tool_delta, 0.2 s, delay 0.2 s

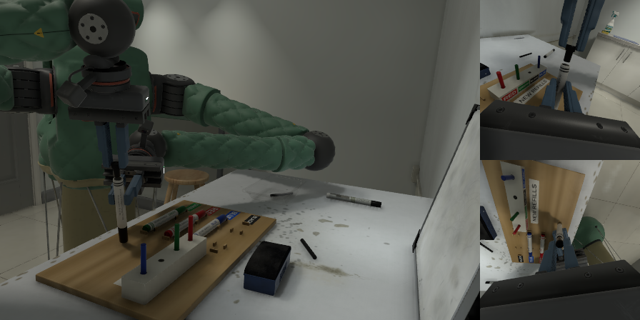R -198 139 589, -1 97 24, -100 -2 0, 15. L -198 212 614, 3 24 -97, -100 0 -3, 15. Base. Camera 320, 1 22 98, 100 -5 0

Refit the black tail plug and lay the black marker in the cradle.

R500499519499499500490 L498500501500500500485 B500500500
